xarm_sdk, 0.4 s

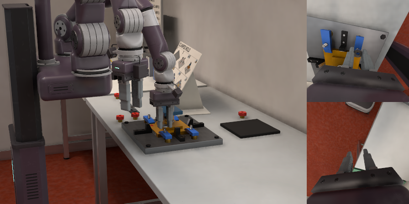R 108 -475 251, 0 -1 -100, 87 49 0, 34. L 318 -159 79, 0 -1 -100, -100 1 0, 25. Base. Camera -238 -1699 592, 31 92 -26, 95 -32 -1
right.set_servo_cartesian([108.2, -474.9, 251.2, -179.9, 0.3, 119.6])
right.set_gripper_position(308)
left.set_servo_cartesian([317.5, -159.2, 78.6, 179.9, -0.5, -90.7])
left.set_gripper_position(225)
base.move(0.0, 0.0, 0.0)

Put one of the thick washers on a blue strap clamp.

right.set_servo_cartesian([108.1, -474.7, 251.3, -179.8, 0.3, 119.6])
left.set_servo_cartesian([317.9, -158.9, 68.6, 179.9, -0.6, -90.7])
left.set_gripper_position(0)
base.move(0.1, 0.0, 0.0)
